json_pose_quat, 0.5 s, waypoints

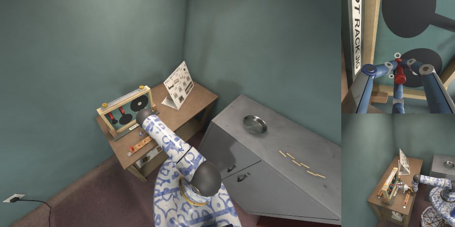R 613 241 93, 88 47 5, 8 -25 97, 7, tips 0 -10 146, 11 7 146, -10 6 146. Base. Camera 14 134 834, 61 -14 -78, -22 -97 0
{"arm": {"position": [0.613, 0.241, 0.093], "rotation": [0.290, 0.428, 0.542, 0.663], "gripper": 0.007, "thumb": [0.000, -0.010, 0.146], "index": [0.011, 0.007, 0.146], "middle": [-0.010, 0.006, 0.146]}, "base": [0.000, 0.000, 0.000]}

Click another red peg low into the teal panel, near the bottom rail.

{"arm": {"position": [0.631, 0.252, 0.092], "rotation": [0.288, 0.429, 0.539, 0.665], "gripper": 0.021, "thumb": [0.000, 0.013, 0.131], "index": [-0.019, -0.011, 0.122], "middle": [0.019, -0.010, 0.122]}}
